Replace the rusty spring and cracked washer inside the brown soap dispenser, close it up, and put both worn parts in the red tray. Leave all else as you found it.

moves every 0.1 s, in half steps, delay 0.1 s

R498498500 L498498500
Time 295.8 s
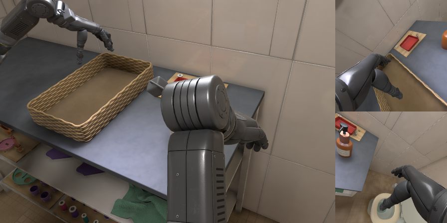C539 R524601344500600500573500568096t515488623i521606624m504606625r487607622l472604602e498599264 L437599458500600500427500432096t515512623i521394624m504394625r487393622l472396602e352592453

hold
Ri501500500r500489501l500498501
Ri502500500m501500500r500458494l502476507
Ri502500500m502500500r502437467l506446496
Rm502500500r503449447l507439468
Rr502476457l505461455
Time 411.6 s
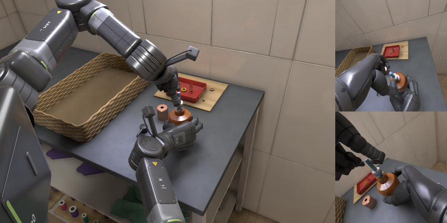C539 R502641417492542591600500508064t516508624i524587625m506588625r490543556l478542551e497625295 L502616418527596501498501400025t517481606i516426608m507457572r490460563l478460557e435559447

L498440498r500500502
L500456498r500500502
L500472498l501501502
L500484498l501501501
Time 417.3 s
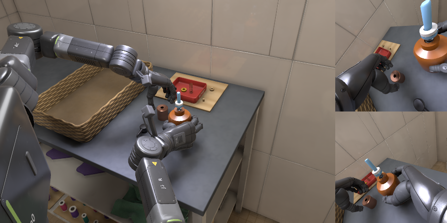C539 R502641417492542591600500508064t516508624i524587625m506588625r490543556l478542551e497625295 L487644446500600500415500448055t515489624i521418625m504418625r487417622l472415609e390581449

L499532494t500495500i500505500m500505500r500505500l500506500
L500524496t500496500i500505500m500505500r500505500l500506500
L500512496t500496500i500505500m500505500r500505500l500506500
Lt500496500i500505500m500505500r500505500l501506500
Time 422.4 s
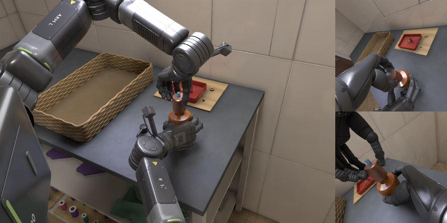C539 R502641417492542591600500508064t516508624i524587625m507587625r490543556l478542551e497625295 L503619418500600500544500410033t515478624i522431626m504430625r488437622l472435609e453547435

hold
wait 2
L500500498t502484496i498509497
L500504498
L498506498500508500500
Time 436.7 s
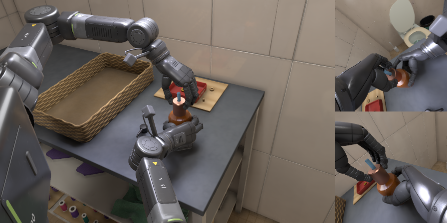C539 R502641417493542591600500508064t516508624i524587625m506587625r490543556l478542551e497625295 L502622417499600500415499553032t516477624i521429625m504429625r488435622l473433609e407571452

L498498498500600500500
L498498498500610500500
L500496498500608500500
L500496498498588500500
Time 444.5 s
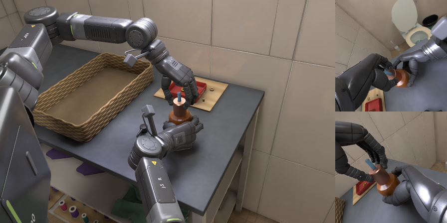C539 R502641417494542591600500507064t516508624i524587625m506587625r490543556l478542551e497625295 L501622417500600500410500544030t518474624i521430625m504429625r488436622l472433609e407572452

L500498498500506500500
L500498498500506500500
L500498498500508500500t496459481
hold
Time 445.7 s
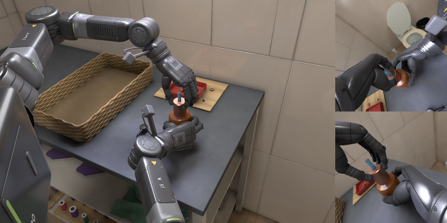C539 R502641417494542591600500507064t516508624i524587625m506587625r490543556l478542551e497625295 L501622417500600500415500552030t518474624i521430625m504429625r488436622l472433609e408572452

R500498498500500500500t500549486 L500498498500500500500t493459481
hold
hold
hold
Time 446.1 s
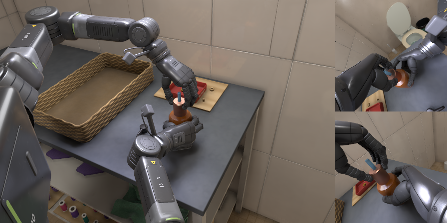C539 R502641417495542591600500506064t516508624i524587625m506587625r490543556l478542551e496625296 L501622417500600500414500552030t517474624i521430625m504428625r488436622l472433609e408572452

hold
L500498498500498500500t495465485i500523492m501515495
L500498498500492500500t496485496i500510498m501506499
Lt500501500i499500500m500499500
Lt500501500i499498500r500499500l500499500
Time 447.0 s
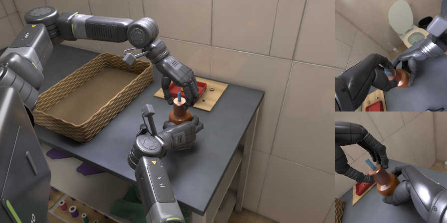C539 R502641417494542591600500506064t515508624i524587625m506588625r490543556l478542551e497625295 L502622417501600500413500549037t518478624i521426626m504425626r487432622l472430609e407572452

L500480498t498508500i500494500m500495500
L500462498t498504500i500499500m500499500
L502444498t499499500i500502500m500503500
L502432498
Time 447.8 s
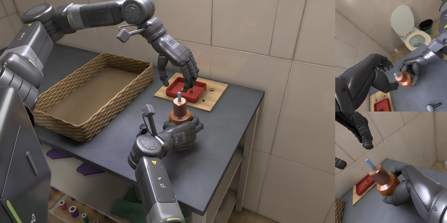C539 R502641417494542591600500507064t515508624i524587625m506587625r490543556l478542551e497625295 L500606418501600500412501548046t515484624i521422626m504423626r487422622l472420609e407570452

L419520525502486500500
L407536528502484502500
L409552526500486502500e400574469
L419564525500488502500e409576462
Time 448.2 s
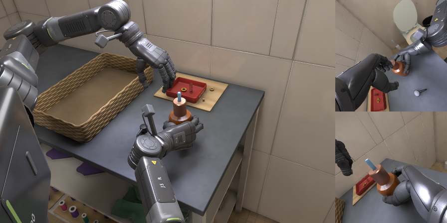C539 R502641417494542591600500507064t515508624i524587625m506588625r490543556l478542551e497625295 L483612424501600501408500539046t515484624i521422626m504423626r487422622l472420609e391580449

L438580519500492500500
L455594512500494502500
L475600506500496502500
L492594501e477510486
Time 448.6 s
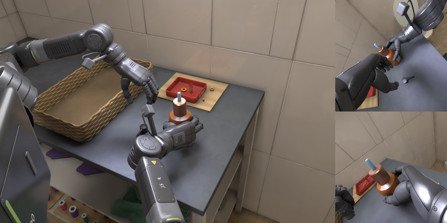C539 R502641417494542590600500507064t515508624i524587625m506588625r490543556l478542551e497625295 L470632427500600500406500533046t515484624i521422626m504423626r487422622l472420609e372593440

L498582498e491506493
L500564498e496500498
L500542498
L502526498
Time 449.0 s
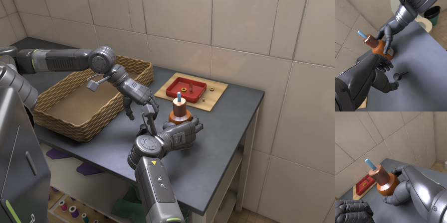C539 R502641417494542590600500507064t515508624i524587625m506588625r490543556l478542551e497625295 L470646427500600500406500533046t515484624i521422626m504423626r487422622l472420609e371593440

L502512498
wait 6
Rt502548486 L502498498
hold
hold
hold
L504516500t500495500i500506500m500505500r500506500l500505500e505484507
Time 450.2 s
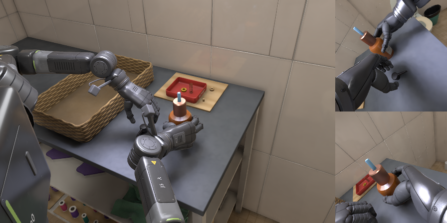C539 R502641417494542590600500507064t515508624i524587625m506588625r490543556l478542551e497625295 L470648427500600500406500533046t515484624i521422626m504423626r487422622l472420609e372592440

L506532503e511470513
L506534503i500506500m500506500r500506500l500505500e513470513
L504526502t500496500i500506500m500506500r500506500l500505500
L502512500t500496500i500506500m500506500r500506500l500505500
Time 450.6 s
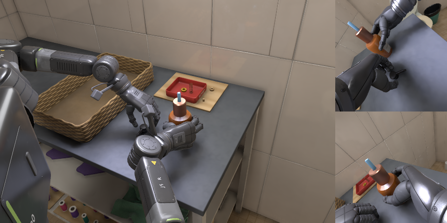C539 R502641417494542591600500507064t515508624i524587625m506587625r490543556l478542551e497625295 L471653428500600500406500533036t515479624i521428626m504428626r487428622l472425609e374588442

Li500506500m500506500r500506500l500505500
Lt500496500i500506500m500506500r500506500l500505500
L502498498t499496500i500506500m500506500r500506500l500505500
Lt499496500i500506500m500506500r500506500l501505500
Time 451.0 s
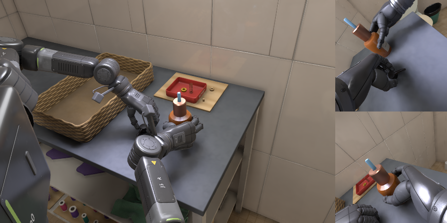C539 R502641417494542591600500507064t515508624i524587625m506588625r490543556l478542551e497625295 L471655428500600500406500533025t516476624i521435626m504436626r487435622l472431609e374587442

Lt500501500i500502500m500506500r500506499l501505500
Lt501496499i500504499m500501499r500506499l500507500
L500496498t501487497i500507497m500502498l500507500
L500480498t502479494i500510496m500503497
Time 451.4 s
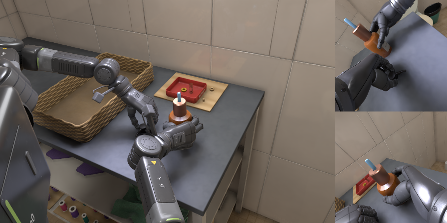C539 R502641417494542590600500507064t515508624i524587625m506588625r490543556l478542551e497625295 L471655428500600500406500533021t515476625i521439626m504440626r487443621l473438609e375587442

L500458498t502478494i499511496m500505498
L502428498i499512496l500502500
L502406496l500501500
L504392496i499513496m501506498
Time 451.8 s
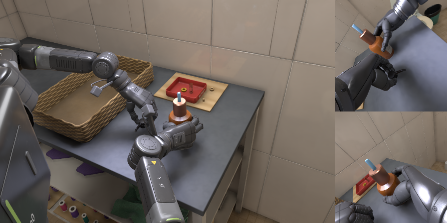C539 R502641417494542590600500507064t515508624i524587625m506588625r490543556l478542551e497625295 L471647428500600500406500533017t515472624i521439626m504440625r487445621l472443609e373588442

L506388497
L515384493
L523388490e536490521
Rt503548486 L537394485
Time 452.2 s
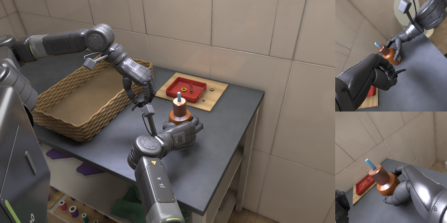C539 R502641417494542591600500507064t515508624i524587625m506588625r490543556l478542551e497625295 L473621428500600500406500533017t515472624i521439626m504440625r487445621l472444609e377586444

L552404481
L571424474
L583452467
L587476466
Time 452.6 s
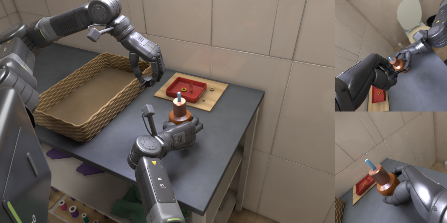C539 R502641417494542590600500507064t515508624i524587625m506587625r490543556l478542551e497625295 L482605424500600500406500533017t515472624i521439626m504440625r487445621l472444609e389580449

L583490467e580458509
L567506474e558468503
L548518480e538480501
L523526488
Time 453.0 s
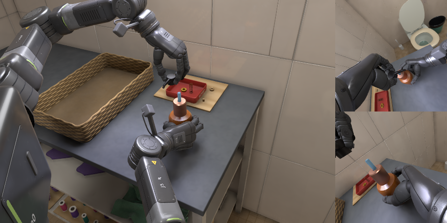C539 R502641417494542591600500507064t515508624i524587625m506587625r490543556l478542551e497625295 L500603418499600500406499533017t515472624i521439626m504440625r487445621l472444609e408571452

L508520495
L500512498
hold
hold
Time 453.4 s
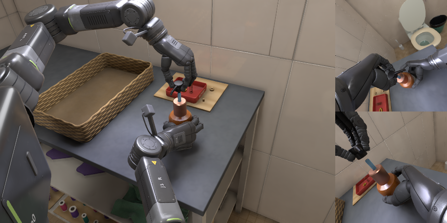C539 R502641417494542591600500507064t516508624i524587625m506587625r490543556l478542551e497625295 L502607417499600500406500533017t515472624i521439626m504440625r487445621l472444609e408571452

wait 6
L498498498
hold
hold
hold
L500504496
L502508496
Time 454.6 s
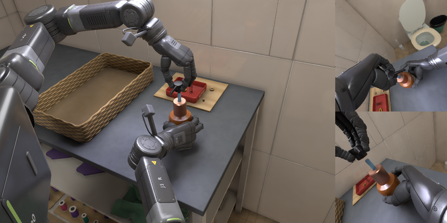C539 R502641417494542590600500507064t516508624i524587625m506587625r490543556l478542551e497625295 L502607417500600500406500533017t515472624i521439626m504440625r487445621l472444609e408571452

hold
L500502498
hold
hold
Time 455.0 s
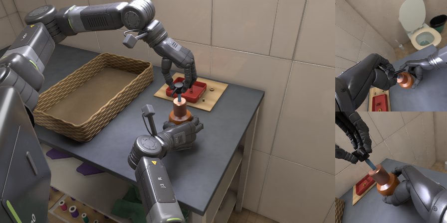C539 R502641417494542590600500507064t516508624i524587625m506587625r490543556l478542551e497625295 L502608417500600500406500533017t515472624i521439626m504440625r487445621l472444609e408571452

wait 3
L500498498
L502500498
hold
L500502498
L500502498
L498504498
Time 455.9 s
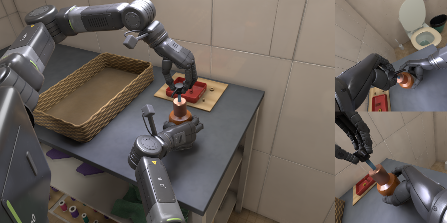C539 R502641417494542590600500507064t516508624i524587625m506587625r490543556l478542551e497625295 L503609417500600500406500533017t515472624i521439626m504440625r487445621l472444609e408571452

hold
hold
hold
L500504498t503473490i499517493m500508496
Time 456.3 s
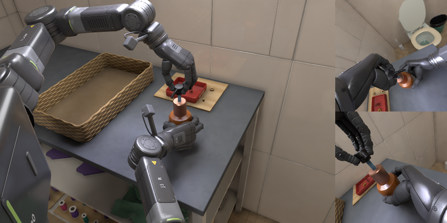C539 R502641417494542590600500507064t516508624i524587625m506587625r490543556l478542551e497625295 L503610417500600500406500533017t515472624i521439626m504440625r487445621l472444609e408572452

L500510498t503471489i499518493
L500512498t503470488i499520492m500510496r500502500l500501500
L498514498t503471489
L498516498
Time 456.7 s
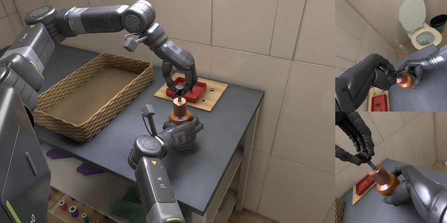C539 R502641417494542590600500507064t516508624i524587625m506588625r490543556l478542551e497625295 L503611417500600500406500533015t515470623i522440625m504440625r487446621l472444609e408572452

L500516498
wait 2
L498506498
L498504498
L500500500
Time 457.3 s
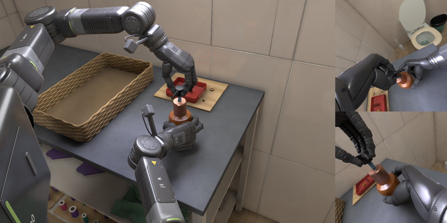C539 R502641417494542591600500507064t516508624i524587625m506588625r490543556l478542551e497625295 L503611417500600500406500533014t515470624i522440625m503441625r487447621l472445609e408572452

L500498500
hold
hold
L500498498500504500500t502485496i498510497m501505498
L500498498500508500500t500501500i500501500m500501500
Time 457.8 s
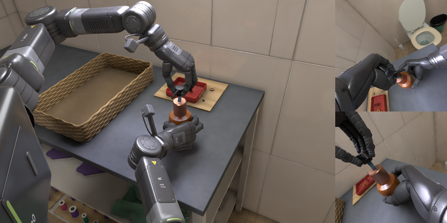C539 R502641417494542590600500507064t516508624i524587625m506587625r490543556l478542551e497625295 L503611417500600500406500533015t515470624i522440625m503441625r487447621l472445609e408572452

Li500499500m500499500r500499500l500499500
L500498498t500501500i501499500m500498500r500498500l500498500
Lt500501500i500498500m500497500r500497500l500497500
Lt500502500i500498500m500497500r500496500l500496500
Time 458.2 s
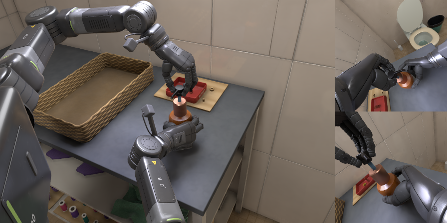C539 R502641417494542590600500507064t516508624i524587625m506587625r490543556l478542551e497625295 L503611417500600500407500536019t515473624i522438626m503439625r487446621l472444609e408572452

Lt500507500i499491499m500491500r500487500l500488500
Lt500510500i499488499m500487500r500482500l500485500
L496498496500496500500t500507500l500487500
L495496493500492500500r500491500l500490500
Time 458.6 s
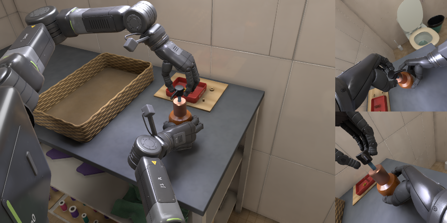C539 R502641417494542590600500507064t516508624i524587625m506587625r490543556l478542551e497625295 L503611417500600500407500536034t515479624i522430625m503430625r487434621l472432609e408572452

L494486495
L496476498
L498470498
L500468498
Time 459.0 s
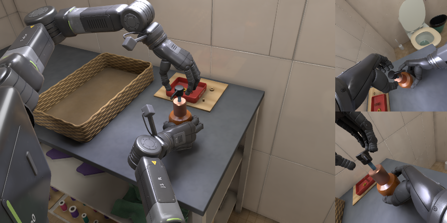C539 R502641417494542590600500507064t516508624i524587625m506587625r490543556l478542551e497625295 L502609417500600500406500533042t515482624i521425625m503424625r487425621l472423609e408572452

L498472498
L498478498
L498488498
L500494498
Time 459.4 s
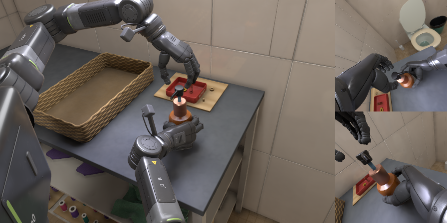C539 R502641417494542591600500507064t516508624i524587625m506587625r490543556l478542551e497625295 L502604417500600500406500533043t515482624i521425625m503424625r487425621l472423609e408571452

hold
hold
L500502498t500494501i500504501m501506500r500505500l500505500
L500504498502498500500t500489501i500510501m501512500r500510500l500510500
L500506498t500488500i500512500m500512500r500511500l500511500
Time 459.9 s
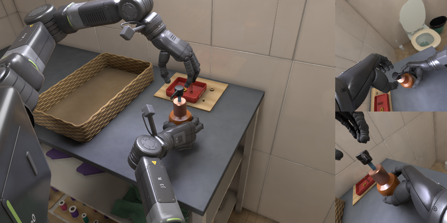C539 R502641417494542590600500507064t516508624i524587625m506587625r490543556l478542551e497625295 L502603417500600500406500533041t515481624i521426625m504425625r487426621l472424609e408571452

L500506498t500487500i500514500m500513500r500511500l500512500
Lt501494498i499504499m500502499l501507500
L498500498t502480493i499511496m500505497r500506500l501506500
Lt500498500i500504500m500504500r500502500
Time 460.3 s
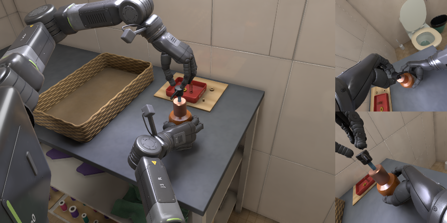C539 R502641417494542590600500507064t516508624i524587625m506587625r490543556l478542551e497625295 L502605417500600500405500532012t515467624i521440626m504440626r487439621l472438610e408571452

Li500502501m500503501r500502500
Lt499506503m500502501
Lt501490497i499506498m500503499
Lt503474489i499514494m500507497
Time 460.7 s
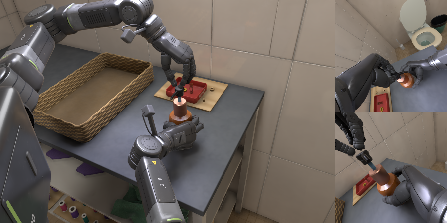C539 R502641417494542590600500507064t516508624i524587625m506587625r490543556l478542551e497625295 L502605417500600500405500532005t515463624i521443625m504443625r487442621l473441610e408571452

Lt500501501i500499500m500500501
Lm500498501
Lt500508503
hold
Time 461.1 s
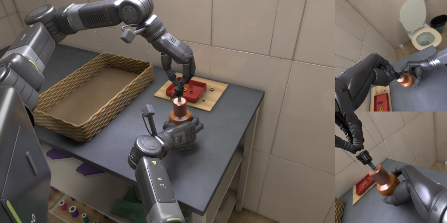C539 R502641417494542590600500507064t516508624i524587625m506587625r490543556l478542551e497625295 L502605417500600500405500532000t515459623i521445625m504445625r487442621l473441610e408571452

L500500498
L500504498
L500510498
L498514498
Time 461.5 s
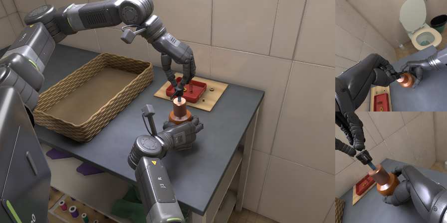C539 R502641417494542590600500507064t516508624i524587625m506587625r490543556l478542551e497625295 L502606417500600500405500532004t515463625i521444625m504444625r487442621l473441610e408571452

L498518498500500500500
L498522498m500499501
L498528500i501499501
L498534500m500498502
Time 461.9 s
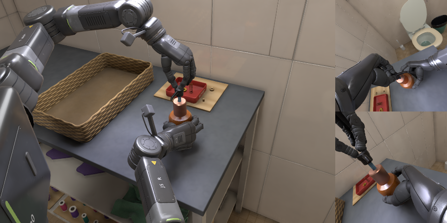C539 R502641417494542591600500507064t516508624i524587625m506588625r490543556l478542551e497625295 L502606417501600500405501532003t515463625i521445625m504445624r487442621l473441610e408572452

L498538500i501497501m500497502
L498536500
L496540500m500496502
L496542500i500496502
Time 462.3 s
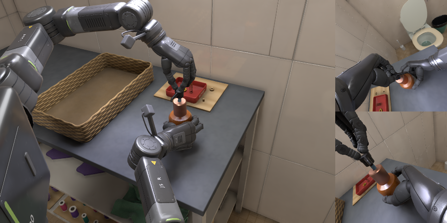C539 R502641417494542590600500507064t516508624i524587625m506588625r490543556l478542551e497625296 L502608417502600500405502532003t515463625i521446624m504445624r487442621l473441610e407572452

Lt501499499m499496503
Li500495502m499495503
L498540502
L496532502i501494502m500494504
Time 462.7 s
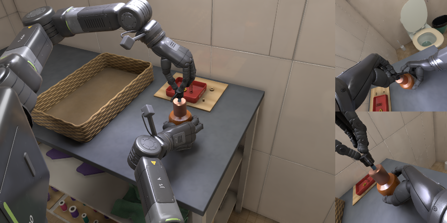C539 R502641417494542591600500507064t516508624i524587625m506588625r490543556l478542551e496625296 L502608417503600500405503532003t514464624i521446625m504445624r487442621l473441610e407572452

L496524502t501497500i500499501m500497502
L498518500t501491497i500503499m500500501
L498510500t502485495i500507497m500502499
L498506500t502486495r500507500l500506500
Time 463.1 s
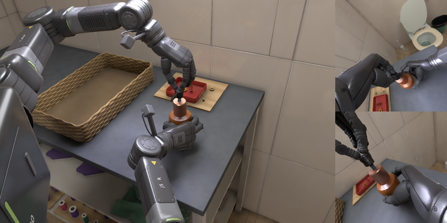C539 R502641417494542591600500507064t516508624i524587625m506588625r490543556l478542551e497625296 L502608417502600500405502532003t515463624i521445625m504445624r487442621l473441610e407572452

L498504498t502489497i500504499
Lt501492497
Lt501493498i499502500m500500501
L500504498t501496498i499500500m500499501
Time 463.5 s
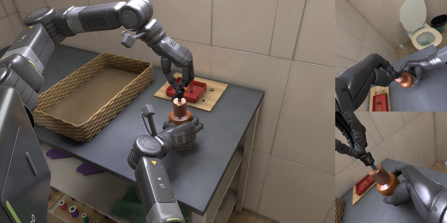C539 R502641417494542590600500507064t516508624i524587625m506588625r490543556l478542551e497625295 L502608417500600500405500532000t515458623i521449624m504447623r487449621l473446610e408572452

Lt501498499i500499500
Lt501500500i500498501m500498501
R500496498500502502500t501526497i499487500m500487499 L500494498t501502501i501496501m500495502r500497501l499498500
R500494498501502506500t500501500i500500501m500499500 L500478498t500514502i501484503m500484503r500489502l497486502
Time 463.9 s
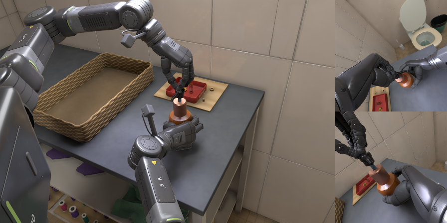C539 R502641417494542590600500507064t515508624i524587625m506588625r490543556l478542551e497625295 L502608417500600500405500532000t515459623i521449624m504447623r487449621l473447610e408572452

R498492498501502508500t500499500i500501500m500501500 L498456500500498500500t500526502i500475502m500480502r499472501l498476502
R498494498t501499500i500502500m500501500 L492434501500494500500t500528501i500473500m500479500r500470499l500474500
Rt502499500i500502500m500502500 L481430506500486500500m500483499l501482498
Rt502499500i500503500m500502500 L469436513500474500500t500509499i500491499m500489499r501490499l502490498
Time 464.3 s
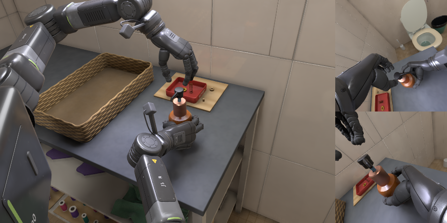C539 R502641417493542591600504505069t514505624i524589626m506590625r490543556l478542551e496625296 L501600418500600500405500531041t515482625i521425626m504427626r487425623l470424612e408571452

Rt501492499i500507500m500508500r500499504l501498502 L456452522500464500500l502495499
Rt500488500i499512500m500512500l500499503 L452464526500460500500l501497499
R501496490t500486500i499513499m500514500r500498507l501498505 L454474524502462500500
R502490476500500498500t500489499 L462480519502466500500
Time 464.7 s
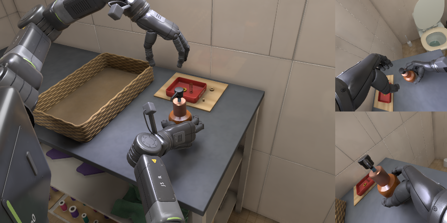C539 R502640417493542591600504505085t515498624i524598626m506598626r490542559l478541553e496625296 L493590422500600500400500508060t515490624i521416625m504416625r488415622l473414610e403571451

R504482458500500496500r500501503 L471486513500476500500
R503476446500498496500r500500502l500500502e524494458 L481488508500484502500
R503470438500498496500i500501500r500500502e529490450 L490492503500490502500
R504460436500498496500r500499503l500500502e529486448
